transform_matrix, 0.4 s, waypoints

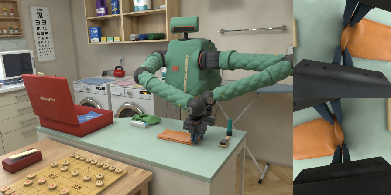R 724 382 820, -22 -14 -96, -4 99 -14, 5. L 642 379 818, 23 -13 -96, 3 -99 14, 9. Base. Camera 1869 917 1375, -79 -57 -24, -58 82 -5
right matrix: -0.975 -0.038 -0.221 0.724 -0.006 0.990 -0.143 0.382 0.224 -0.139 -0.965 0.820; gripper: 0.005
left matrix: 0.971 0.033 0.235 0.642 0.066 -0.989 -0.131 0.379 0.228 0.143 -0.963 0.818; gripper: 0.009
base: 0.000 0.000 0.000

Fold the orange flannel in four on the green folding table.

right matrix: -0.975 -0.036 -0.217 0.725 -0.006 0.991 -0.137 0.380 0.220 -0.132 -0.966 0.820; gripper: 0.003
left matrix: 0.972 0.034 0.232 0.641 0.060 -0.993 -0.106 0.376 0.227 0.117 -0.967 0.822; gripper: 0.006
base: 0.000 0.001 0.000
